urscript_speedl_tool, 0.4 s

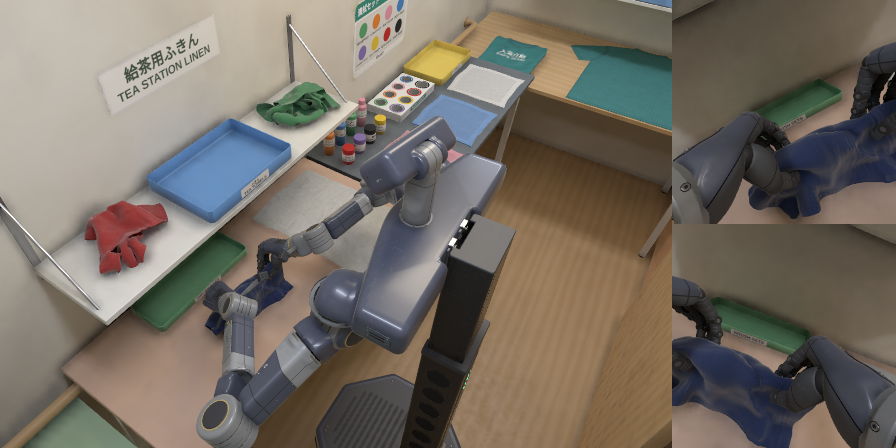R -211 1197 963, -34 92 -17, -77 -17 61, 18, tips 15 20 126, 22 53 126, 4 53 128, -13 50 123, -28 49 109. L -294 1198 854, 5 94 33, 78 17 -61, 36, tips 15 -15 124, 21 -64 125, 4 -68 126, -13 -66 121, -28 -90 109. Base. Camera 1279, 0 72 69, 100 0 0

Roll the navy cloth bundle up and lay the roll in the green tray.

speedl(in_tool([0.000, 0.001, 0.001, 0.00, 0.00, 0.00]), a=5) # right
rq_move(250) # right
set_thumb([0.000, 0.000, 0.000]) # right
set_index([0.000, 0.000, 0.000]) # right
set_middle([0.000, 0.000, 0.000]) # right
set_ring([0.000, 0.000, 0.000]) # right
set_little([0.000, 0.000, 0.000]) # right
speedl(in_tool([0.000, -0.001, 0.001, 0.00, 0.00, 0.00]), a=5) # left
rq_move(202) # left
set_thumb([0.000, -0.006, 0.000]) # left
set_index([0.001, 0.004, 0.000]) # left
set_middle([0.002, 0.008, 0.000]) # left
set_ring([0.000, 0.000, 0.000]) # left
set_little([0.000, 0.000, 0.000]) # left
set_base([0.000, 0.000, 0.000])
